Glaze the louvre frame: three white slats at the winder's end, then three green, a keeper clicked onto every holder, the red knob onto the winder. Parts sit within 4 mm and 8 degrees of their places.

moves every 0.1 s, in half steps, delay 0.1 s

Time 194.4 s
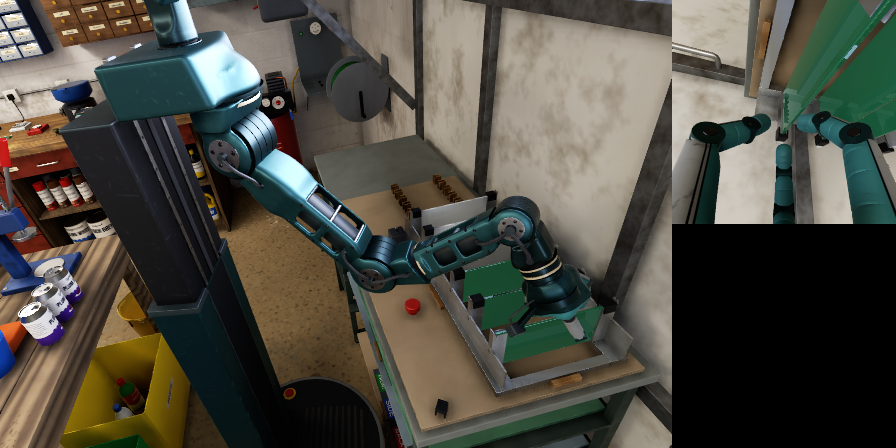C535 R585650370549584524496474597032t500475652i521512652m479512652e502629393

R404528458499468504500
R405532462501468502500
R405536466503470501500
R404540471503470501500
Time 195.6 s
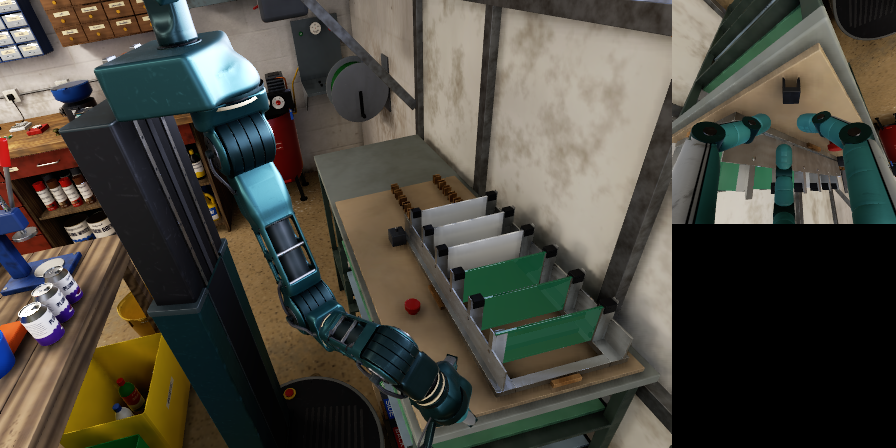C535 R526675351525582552440471575033t500475652i521512652m479512652e467646385

R494514500500498500500
hold
hold
hold
R499506498
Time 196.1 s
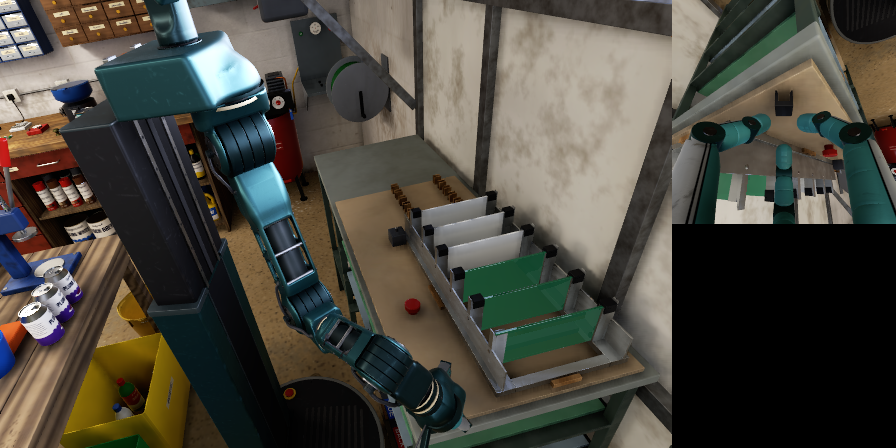C535 R525677351524582552439471574033t500475652i521512652m479512652e466646386

R499512498500502500500
R500520500
R500524500
R498522501
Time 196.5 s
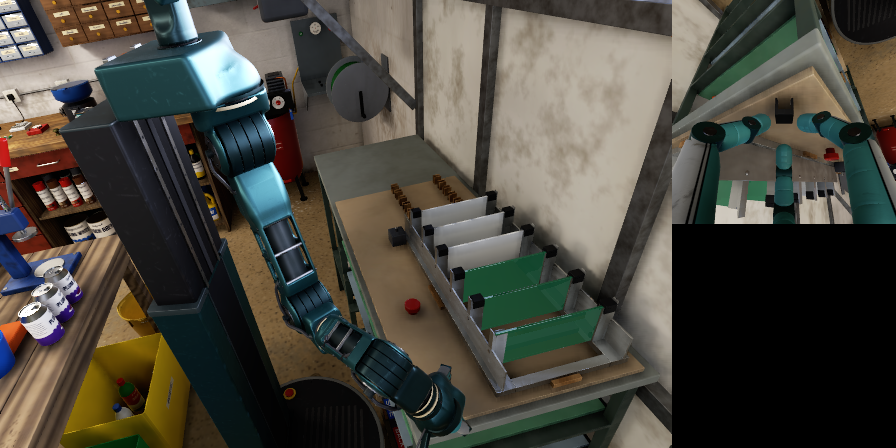C535 R525680351525582552440471574033t500475652i521512652m479512652e465647386

R500516500t500502500i498499500m502499500
R500510500t500508500i493496500m507496500
R500506500t500502500i499499500m502499500
R500504500t500504498i494496497m507496497
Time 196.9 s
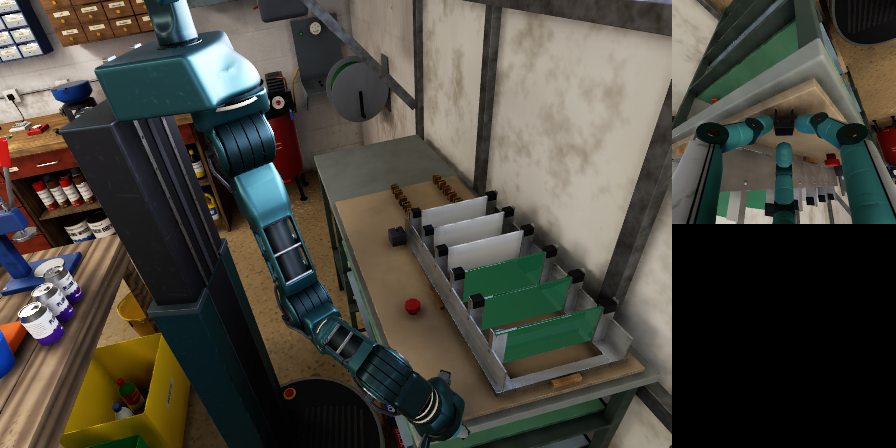C535 R525683350525582552440471574025t500480652i518510653m482510653e465647387

Rt500500501i499500500m504498500
Rt500499501i501501501
Rm502499501
Rt500505498i495497498m504498498
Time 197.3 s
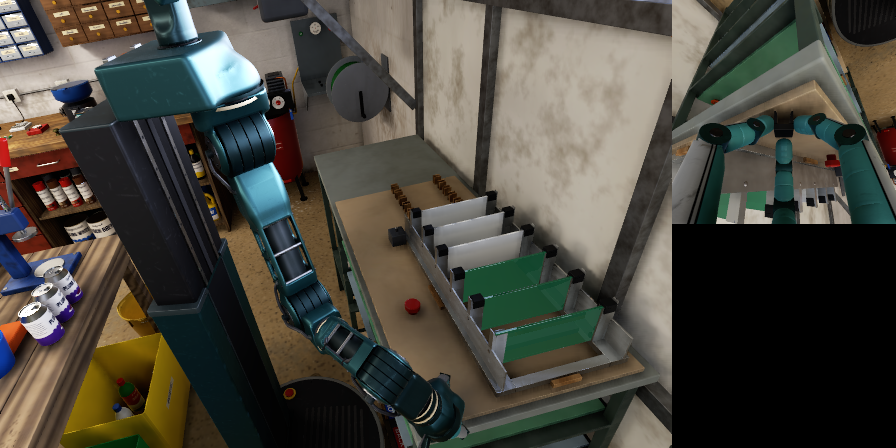C535 R525684350525582552440471574022t500479653i518510653m486508652e465647387

Rt500509496i489494495m508495495
R500498500t500510496i487493494m510494494
R500490500t500509496m507496496
R501478502t500509496
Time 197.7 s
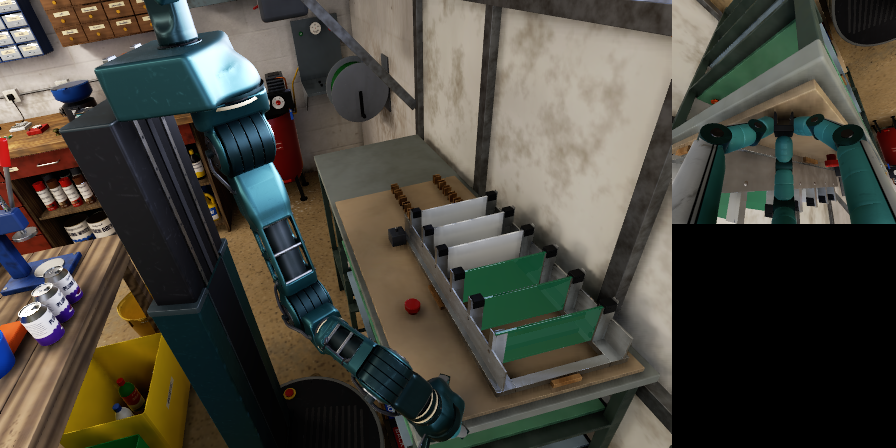C535 R525684351525582552440471574015t500482652i515509652m491505650e465647387

R506460506498506501500
R513446512499514503500t500510496i488493494
R527434522497526503500i488492494
R539428531495536504500
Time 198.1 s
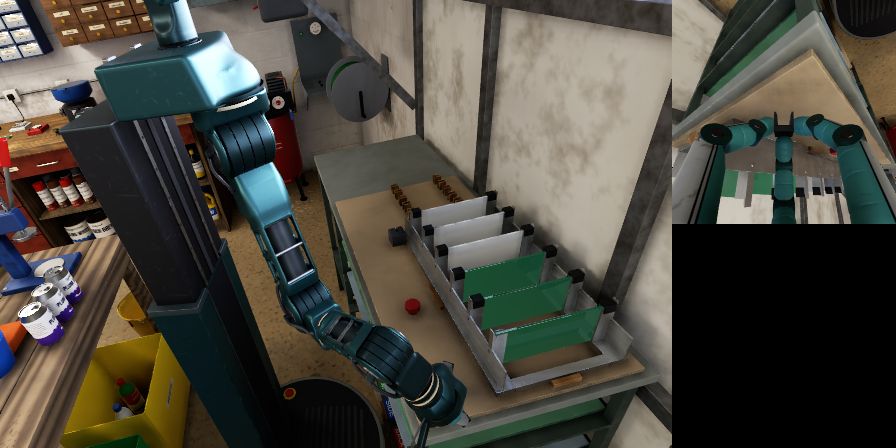C535 R526676352527582550444471577014t500482652i515509652m491505650e466647387

R548426538495546504500i488492493
R553426542498552501500i487492493
R559426545499556498500
R561428546501556497500
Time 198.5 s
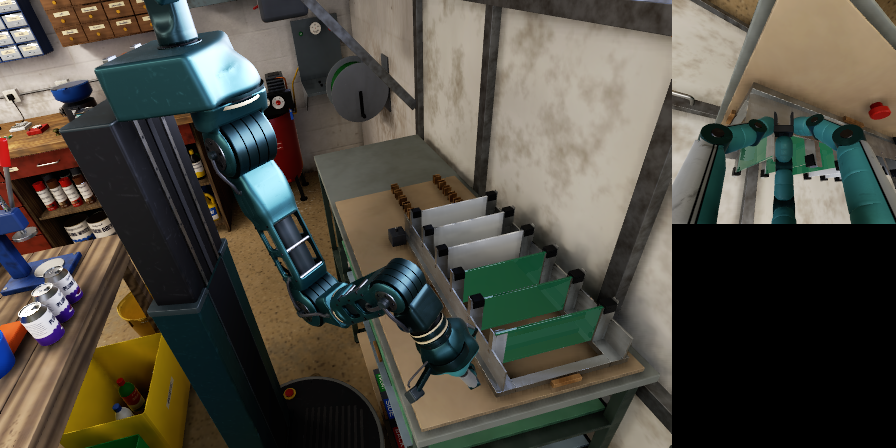C535 R537659360541585534477474594014t500482652i515509652m491505650e471647391

R560442544504554494500t500511495i488491493
R557462541506550492500i488491493m505497498
R550488533504540492500i488491493
R541508526504528492500i488491493
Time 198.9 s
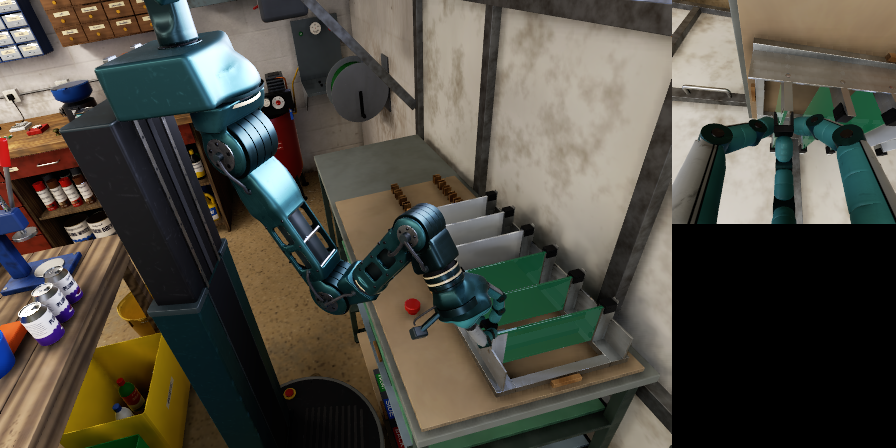C535 R550648369555582517512472595014t500482652i515509652m491505650e480644395

R525520517502516495500i488491493
R513520508501508497500i488491493
R504512501i488490493m504497498
Ri488490493
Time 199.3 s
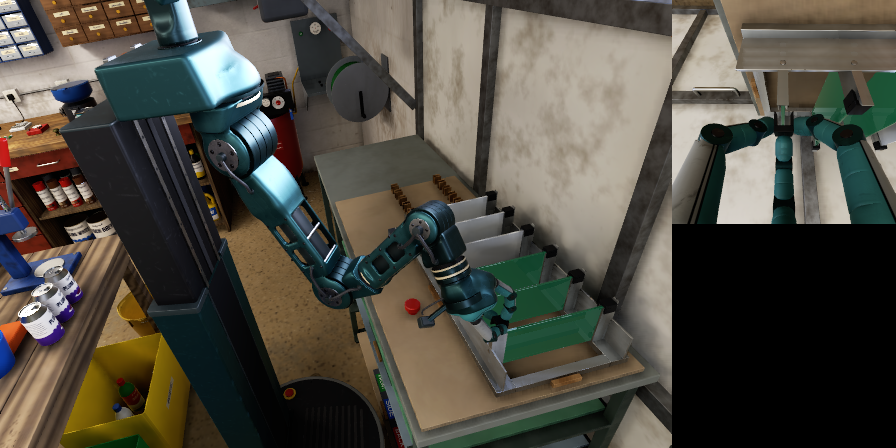C535 R555651371559580512522470593014t500482652i515509652m491505650e481645400

Ri488490493
Ri488490493
R500502500i488490493
R498506501i488490493m504497498
R498512501497502499500i488490493m503498498
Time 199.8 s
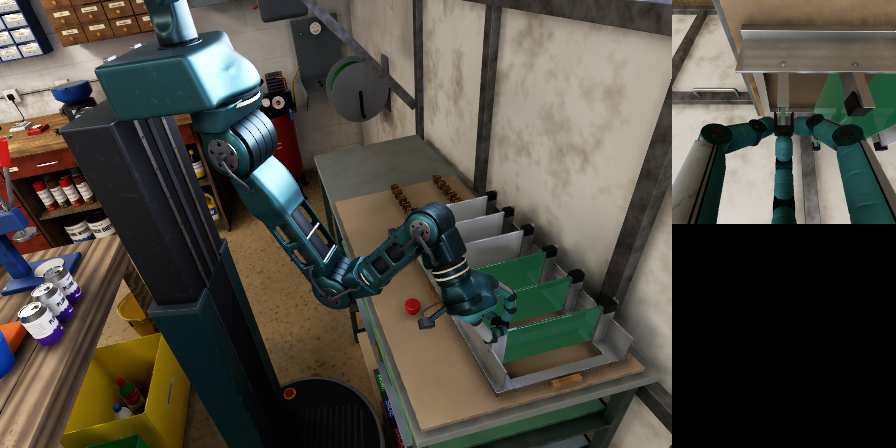C535 R555652371559580512522470593014t500482652i515509652m491505650e481645400

R500516500i488489493m503498498
R500520500i488489493
R500520500i488489492
R498522501i488489492
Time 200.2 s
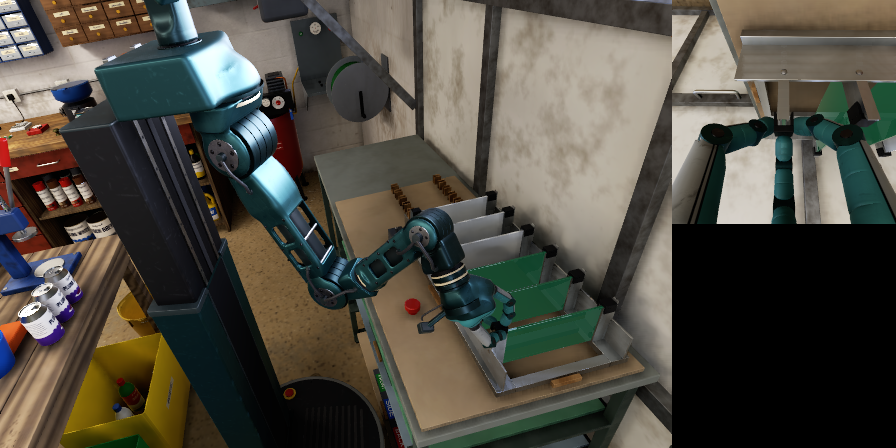C535 R555655371559580511522471593014t500482652i515509652m491505650e478646401

R497520499i488489492
R497520499i489489493
R496520499i489489493
R494524500i489489493m503498499
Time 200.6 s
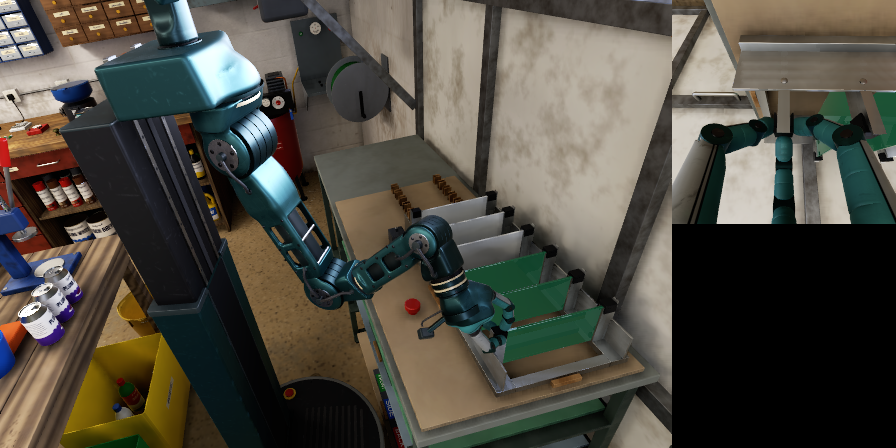C535 R555658371560579511522471593014t500482652i515509651m491505650e476647402

R493530498i489489493
R491534499t500510496i488493494m508495495
R491536499
R491536499
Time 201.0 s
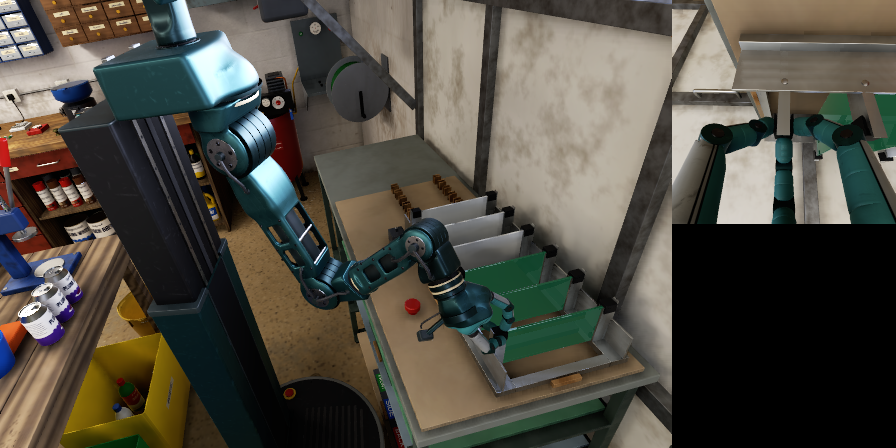C535 R555659371563577510521471593015t500482652i515509651m490506649e474648402

R490536497
hold
hold
R493520498
R496506499t500507497i491495496m507496497
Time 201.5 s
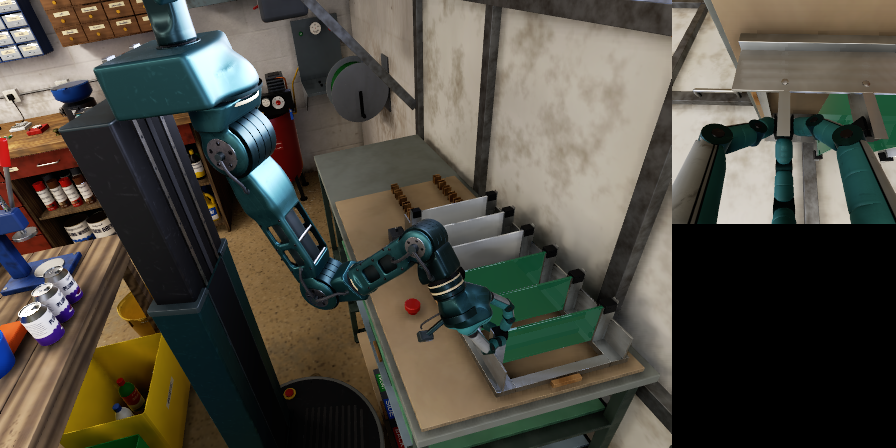C535 R555659371563577510521471593015t500482652i515509651m489506649e474648402

R497500499t500503499i497498499m502499499
R497494499t500500499i500500499m499500500
R498492501t500499499i501500499m498501500
R498490501t500501499i499499499m499500500
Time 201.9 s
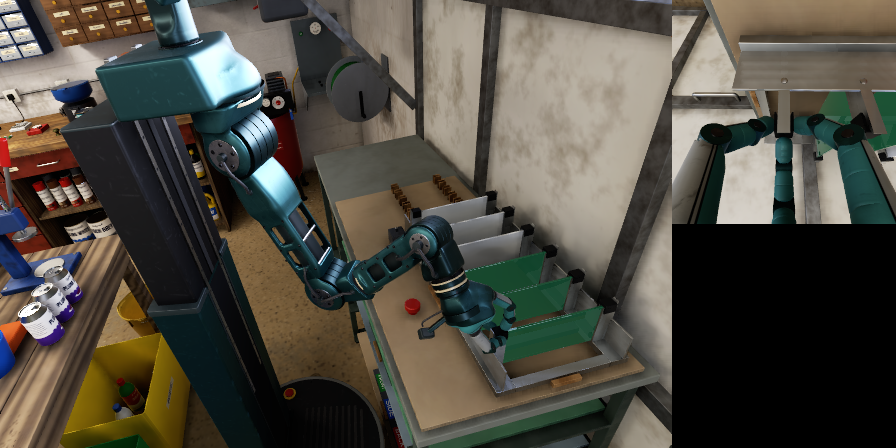C535 R555658371560579511522471593017t500480652i517510652m489506649e476647402

R498482501t500501500i499499500
R500474500t500498500i502501500m497502500
R502468499t500490500i509505500m489506502
R507466502504504499500t500486500i513507500m484509502
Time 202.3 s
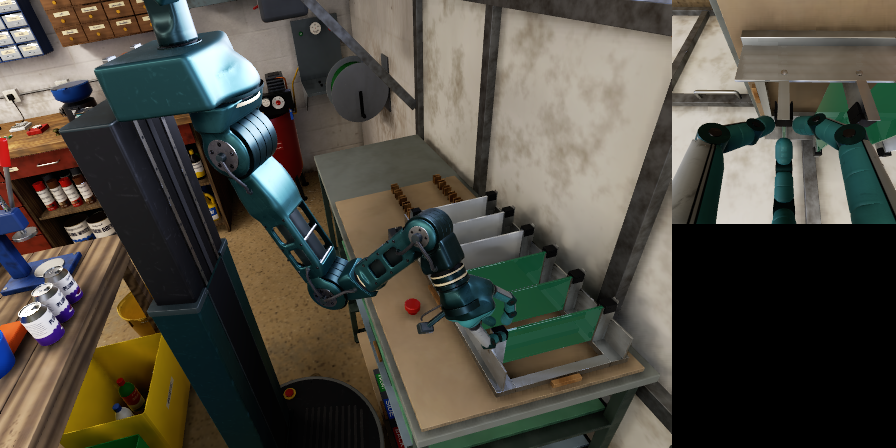C535 R555654371560580511522471593021t500479652i518510652m487507649e478646401

R520472503509512495500i510506501m486508503
R536480506516522490500
R552488509524532485500m496503501
R564494511534540482500
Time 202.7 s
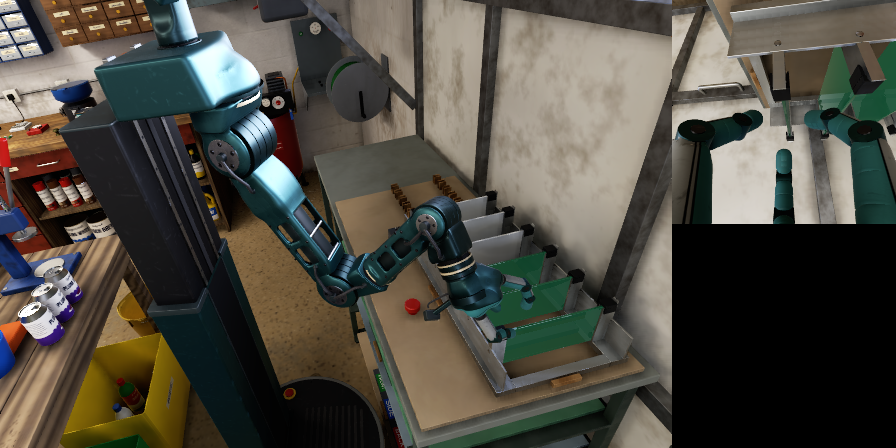C535 R561648372565575510531462587050t500466652i529517652m472516652e483644399

R571498515543548478500
R574500518551554477500
R566500519558554479500
R556500520563552481500
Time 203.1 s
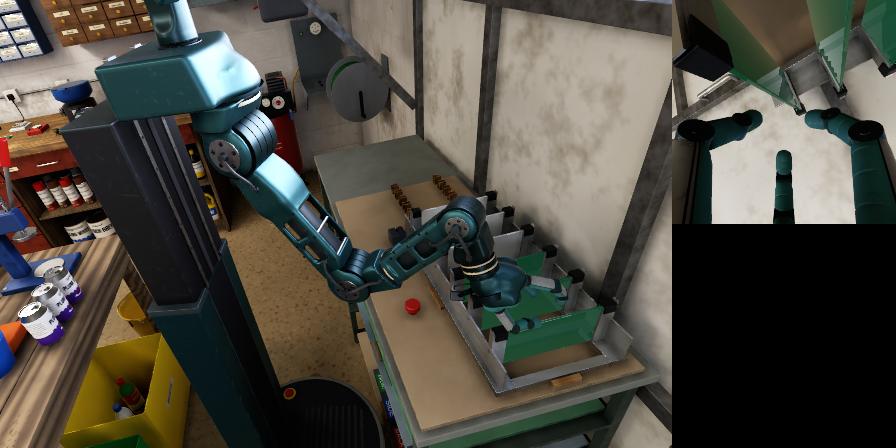C535 R577648375579561507549431554051t500466652i529517653m471517652e489640399

R541502519567552485500
R526504520571550490500
R509504520573546495500
R497506520572546500500
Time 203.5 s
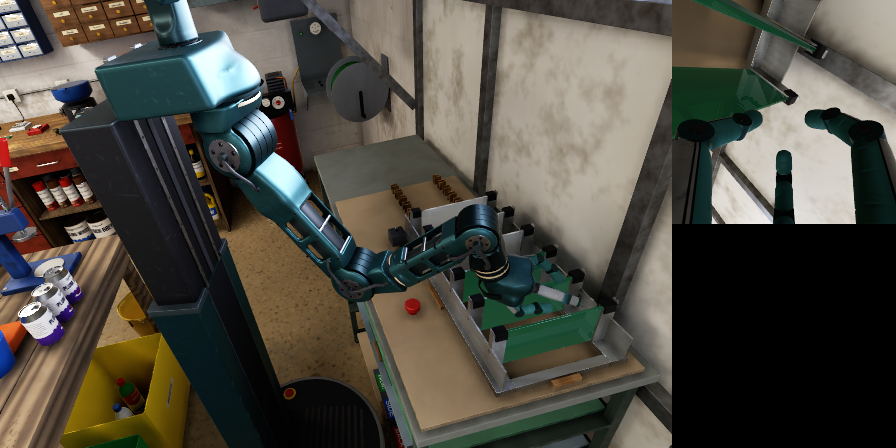C535 R585648380586551504551414495051t500466652i529517653m471517652e492639397

R481508519572546504500
R468508518572544506500
R455506516571546513500
R443504514570546517500
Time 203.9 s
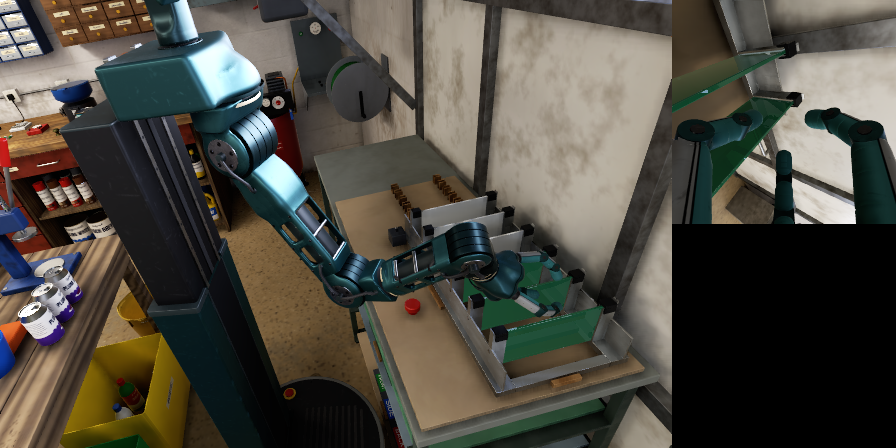C535 R580649384585552501541434437051t500466652i529517653m471517652e487641396

R430502512567548521500
R417502513563550526500
R409502513558552532500
R405504515555554535500
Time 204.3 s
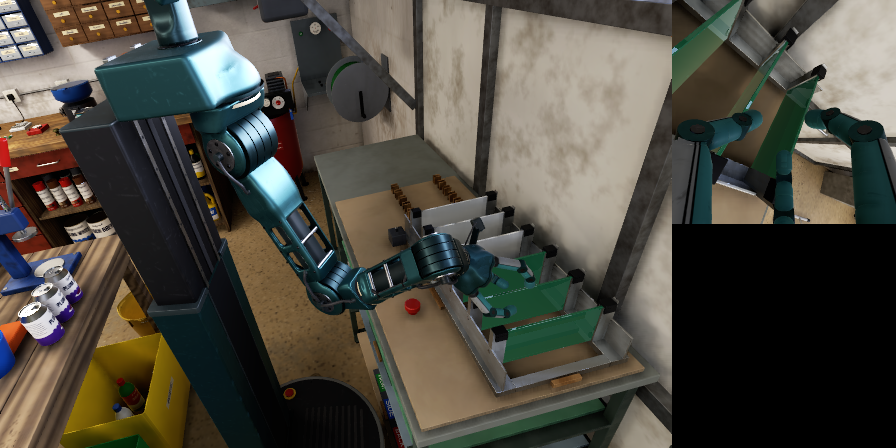C535 R566650386577564500523473406051t500466652i529517653m471517652e478645396

R404512524550556539500
R407520531545558543500
R414532544538562546500
R422542554532562548500
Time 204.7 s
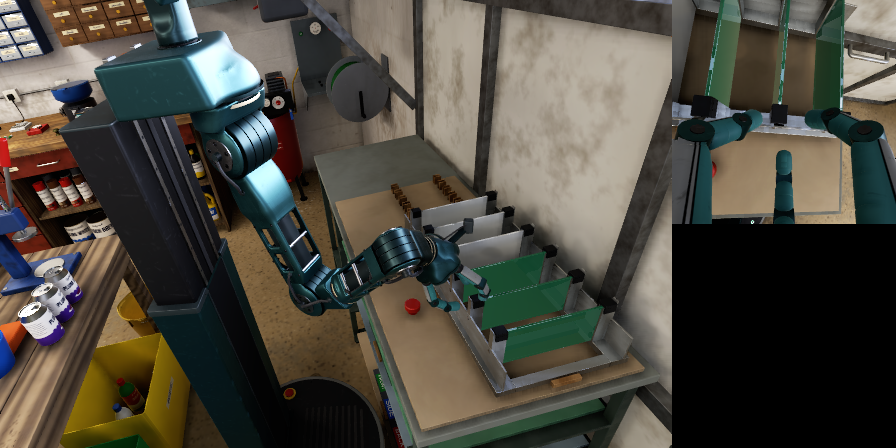C535 R543653392553585500478514403051t500466652i529517653m471517652e468650401

R431550563526560548500
R441554566521560546500
R450552563514554540500
R459548557508548535500
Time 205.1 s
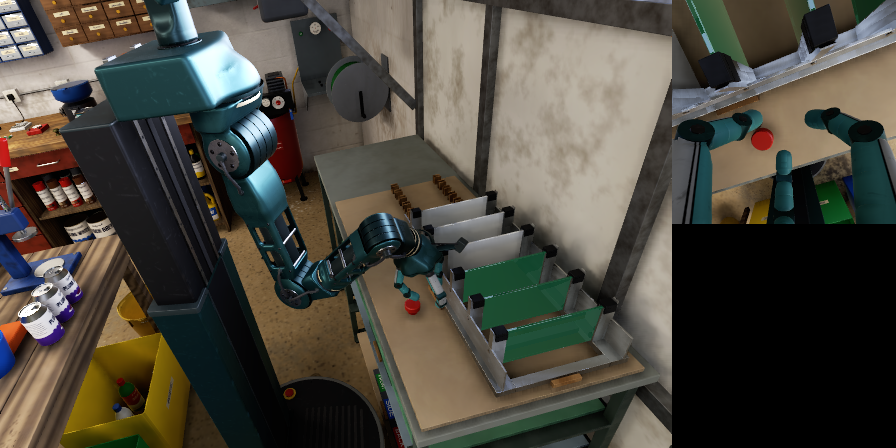C535 R528665405521598499434514426051t500466652i529517653m471517652e458652409

R470544547504538528500
R479538535503528520500
R487530522502518512500
R493522511500510506500
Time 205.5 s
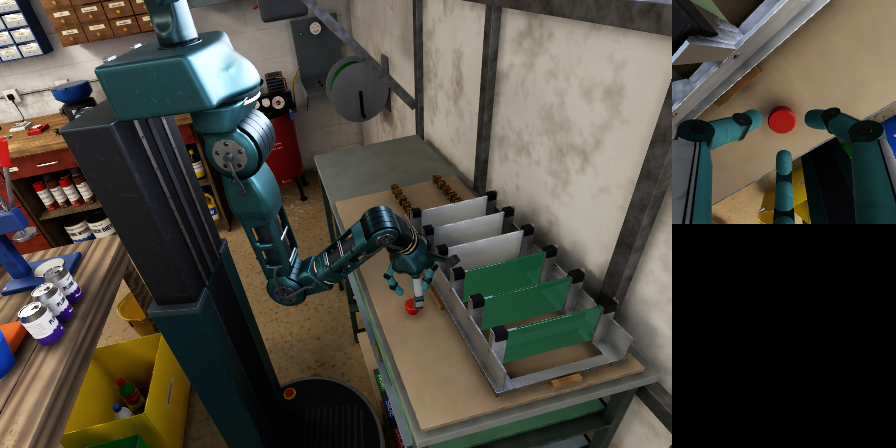C535 R522674415502600500416501446051t500466652i529517653m471517652e452653413

R498512505
hold
hold
hold
R500504500
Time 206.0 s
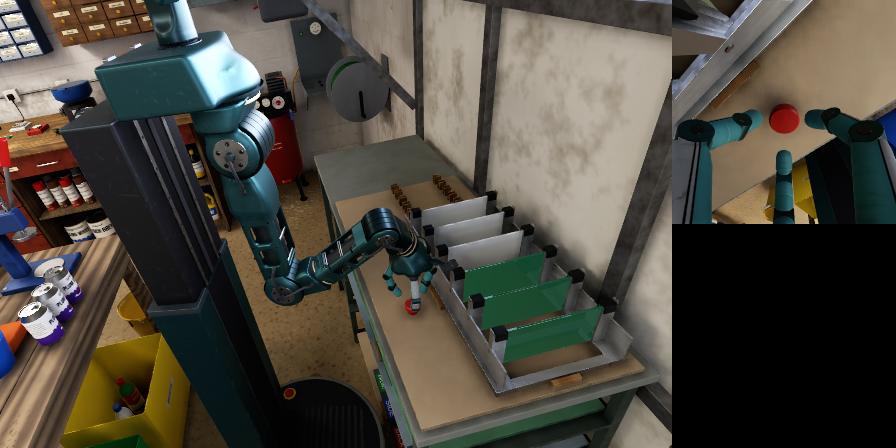C535 R521676416500600499414500448051t500466652i529517653m471517652e450653414

R500510500
R500518500501500502500
R498522501
R500522500
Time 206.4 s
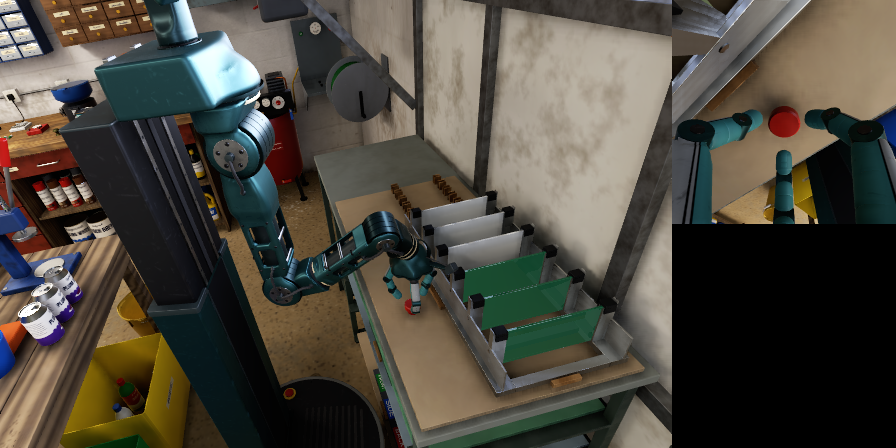C535 R521679416499600500414499448051t500466652i529517653m471517652e449653414

R500520500
R500518500
R500514500t500502500i497499500m502499500
R500508500t500507500i493496500m507496500
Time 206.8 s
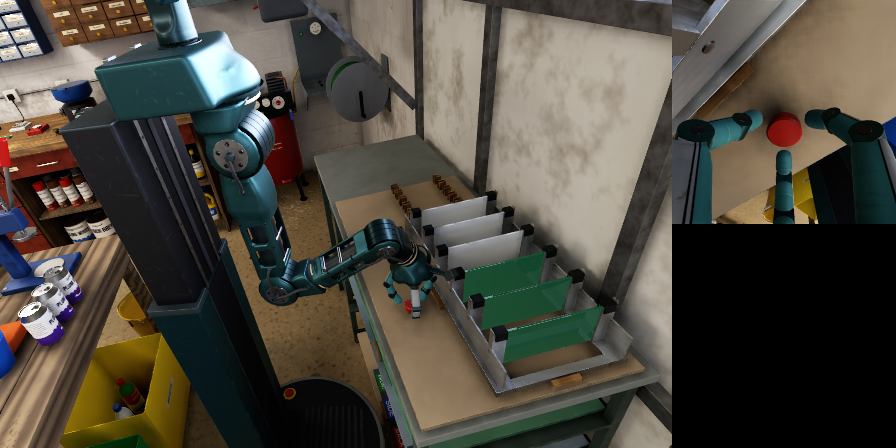C535 R521683416499600500414499448051t500466652i529517653m471517652e447653414

R500506500t500511501i489494500m510494500
Rt500511501i494496500m509495500
Rt500505500i495497500m505497500
Rt500503497i494497497m505497497
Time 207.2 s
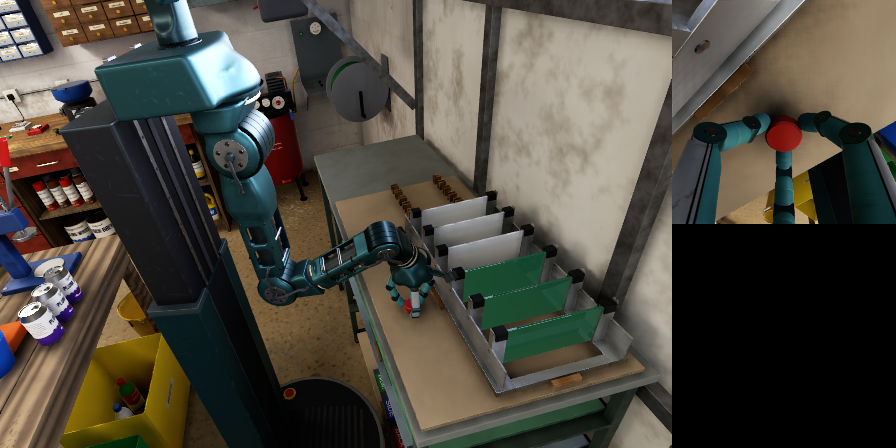C535 R521684416500600500414499448034t500475654i522513653m478513653e447653414

Rt500509495i486492493m513492493
Rt500516493i479488489m520489489
Rt500516493i479488489m520488489
R500498500
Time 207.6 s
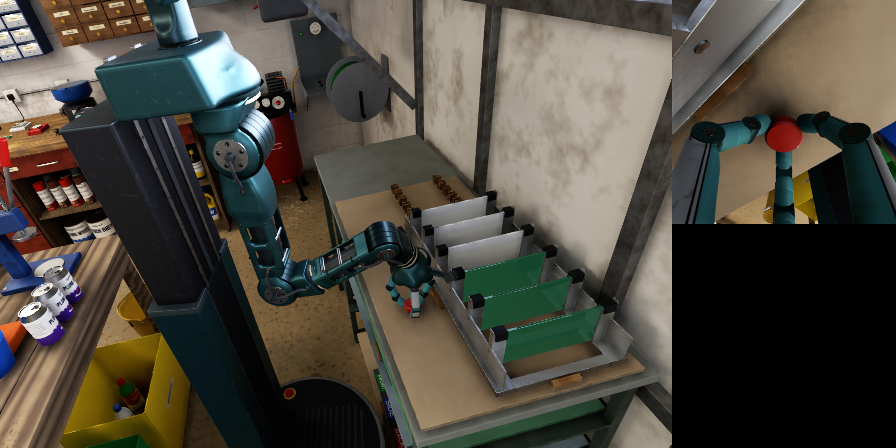C535 R521684416499600500414499448032t500476652i521512652m479512652e446653414

R500488500
R499476504
R500466517500496500500
R498460535500490500500
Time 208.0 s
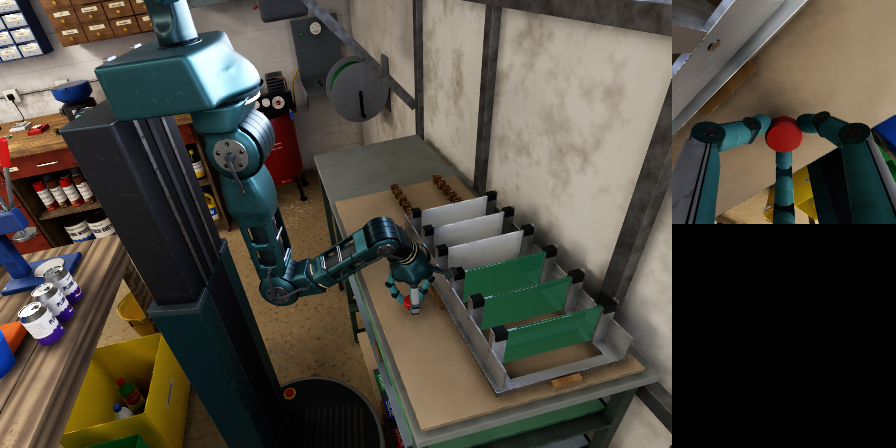C535 R521680416500600500415500448032t500476652i521512652m479512652e447653414

R495462563500484500500
R495468587500478500500
R494474602500476500500
R492476607500474500500
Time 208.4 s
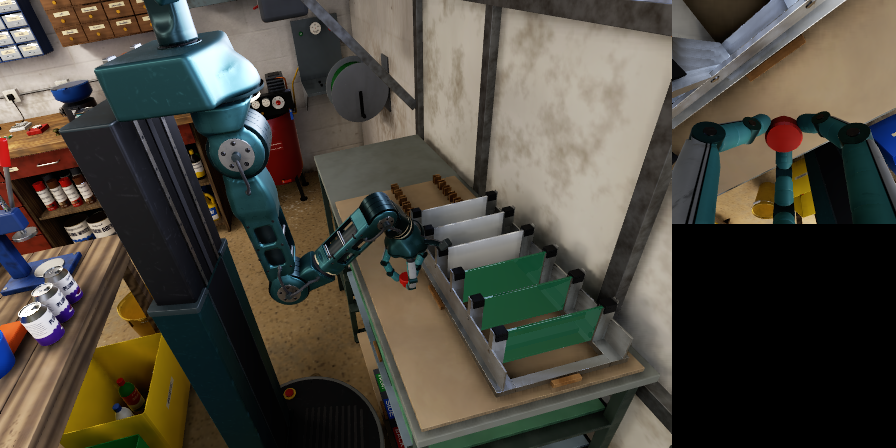C535 R520673431500600499422499437032t500476652i521512652m479512652e452653414

R492480609502474499500
R492482609503472501500
R494482608503472501500
R494482608502474499500
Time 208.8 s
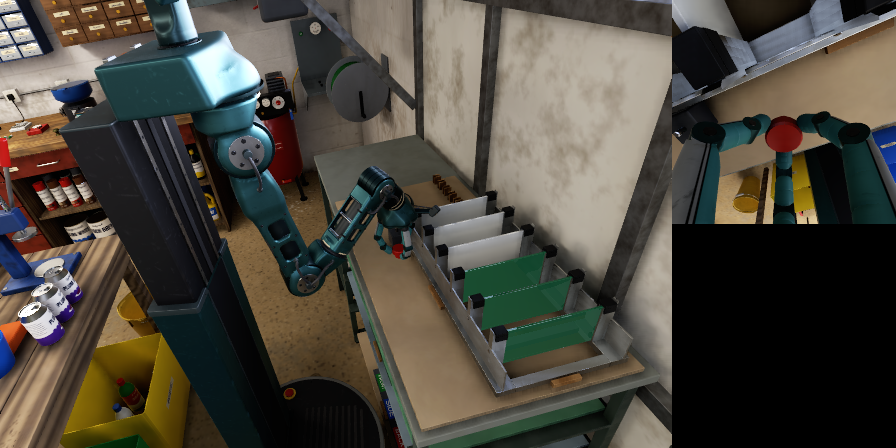C535 R518669454500600499436499423031t500476652i521512652m479512652e459652419

R497484610502474499500
R500488606502474499500
R508494593503476501500
R516500573501480502500
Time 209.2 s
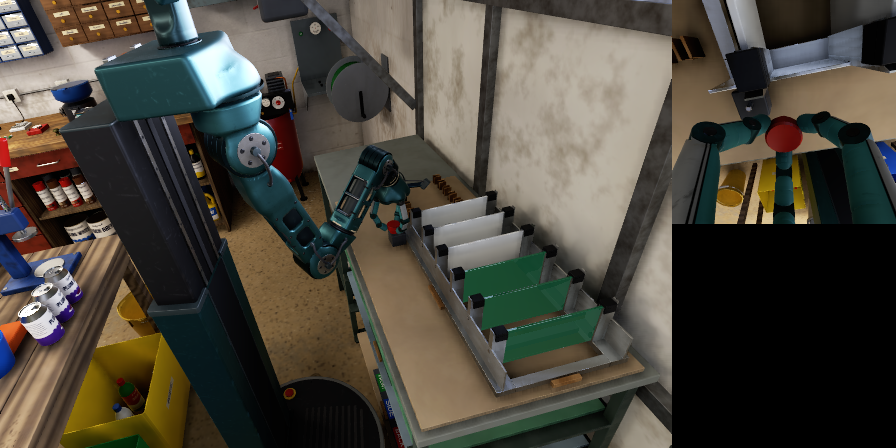C535 R518666475501600499450500413031t500476652i521512652m479512652e467649429

R516506545501488502500
R513510523502494499500
R505508509
hold
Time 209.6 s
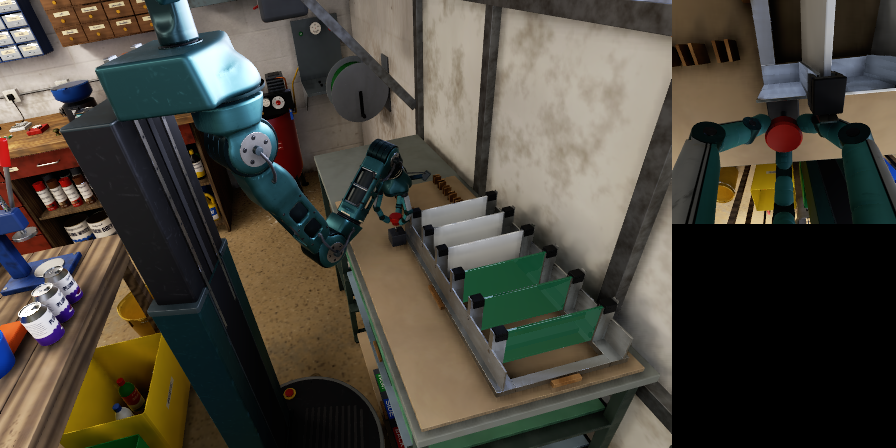C535 R521667486500600499459499409031t500476652i521512652m479512652e472647435

hold
hold
R501508497
R501514497
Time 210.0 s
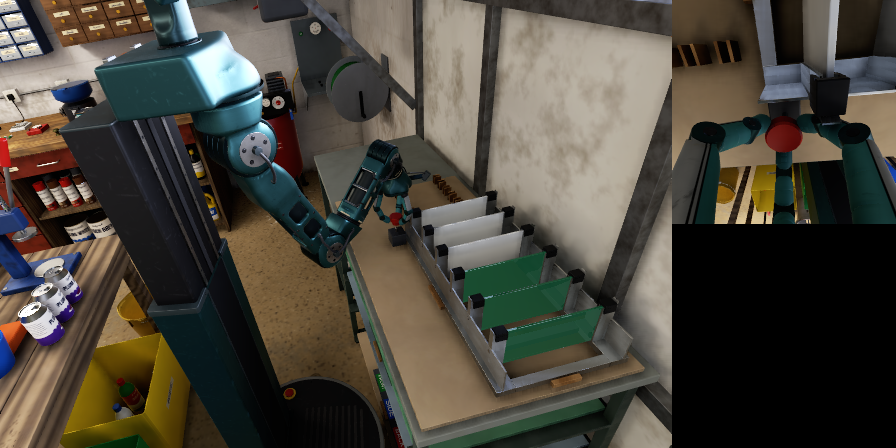C535 R521667486500600500459500409031t500476652i521512652m479512652e472647435

R501518497
R499518498
R499518498
R500516500
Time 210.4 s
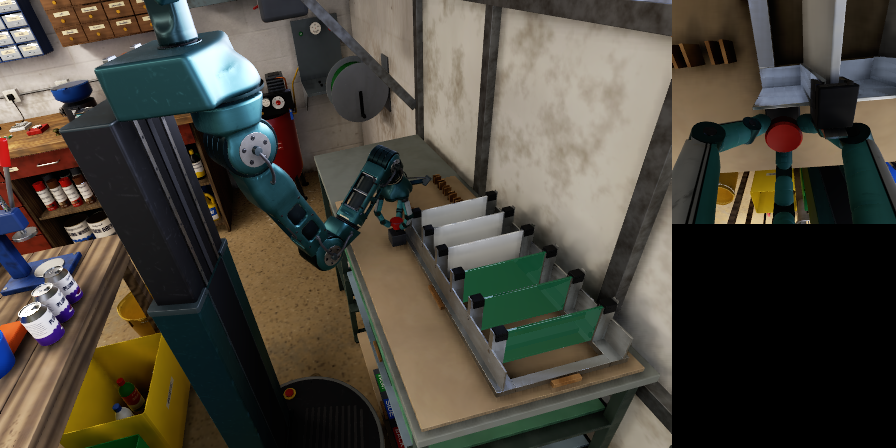C535 R521671486500600500459500409031t500476652i521512652m479512652e471647434

R500518500
R500520500
R500518500
R500522500
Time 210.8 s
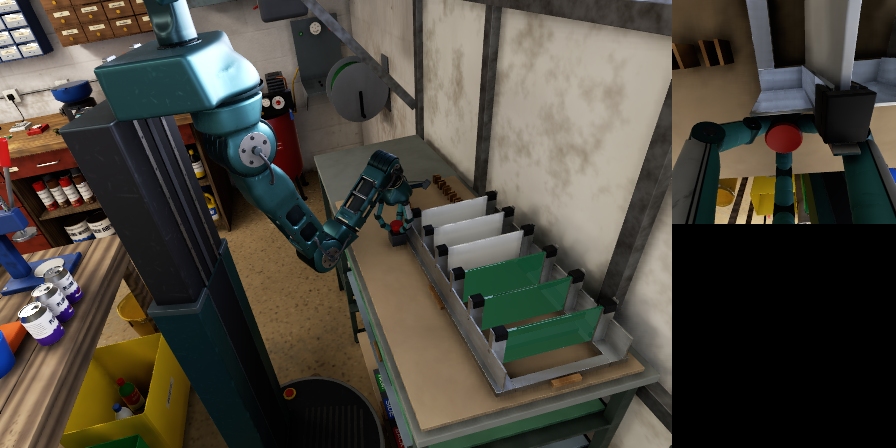C535 R521674486501600500459500409031t500476652i520512652m479512652e469648433

R500528500
R500532500
R500532500
R500534500
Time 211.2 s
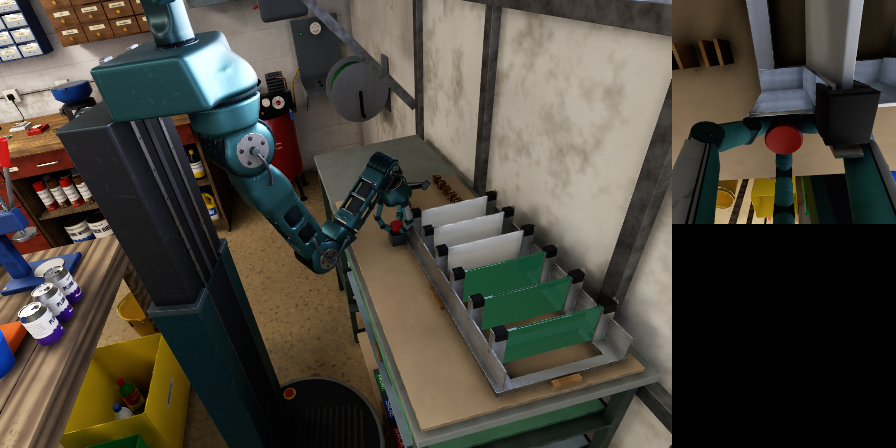C535 R521675486501600501459502409031t500476651i520512651m479512651e469648432

hold
hold
R502518499
hold
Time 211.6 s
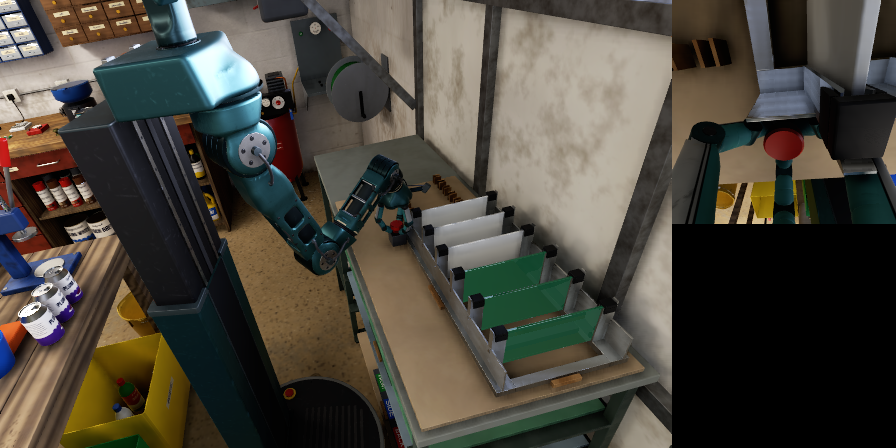C535 R521677486501600501459501409024t500478650i517510650m483510650e468649432

R499516498
R499502498
R499488498t500510496i488493494m512493494
R500480500t500503499i496498498m504498498
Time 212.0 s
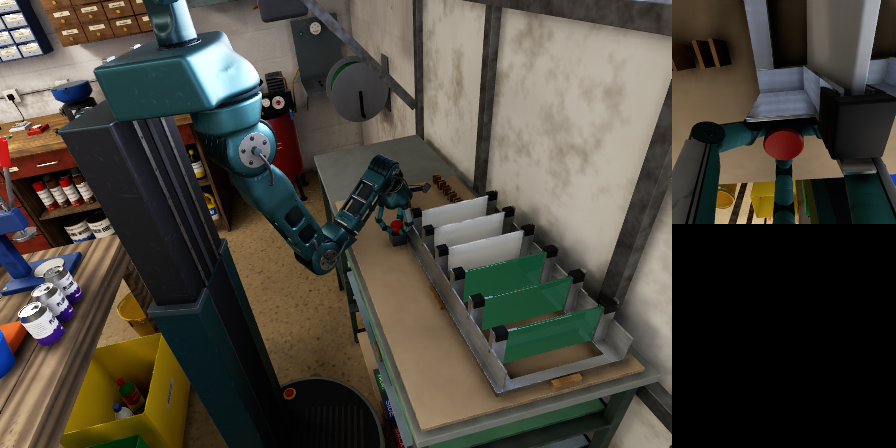C535 R521677486501600500459501409024t500478650i517510650m483510650e468649432

R500472500t500499500i500500499m500500499
R500470500i501500499m500500499
R500472500t500499499i500500499m500500499
R497478499t500499499i499499498m502499498
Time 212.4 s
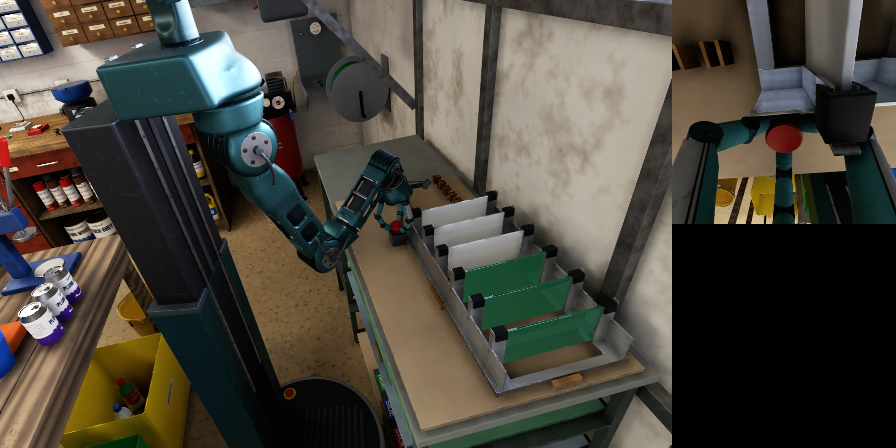C535 R521673486500600500459500409034t500475651i522513652m478513652e469648433

R498476501t500498499i500500499m501500498
R494462500i500500499
R485452499501502497500t500498501i504502501m496502501
R467448501506504494500t500498502i505503502m495503502
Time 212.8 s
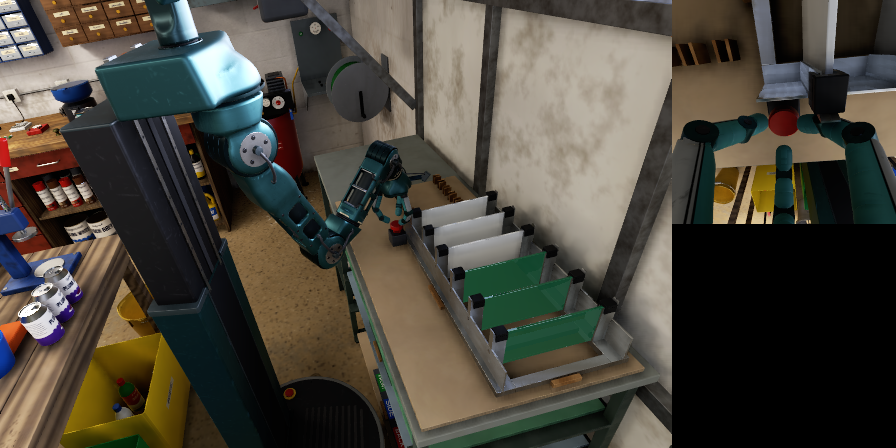C535 R520666486501600500459501409035t500472650i521512650m479512650e471647435

R453446506511504490500t500497502
R460442519515502484500i503502501m497502501
R474438535520502480500
R482432549525500476500
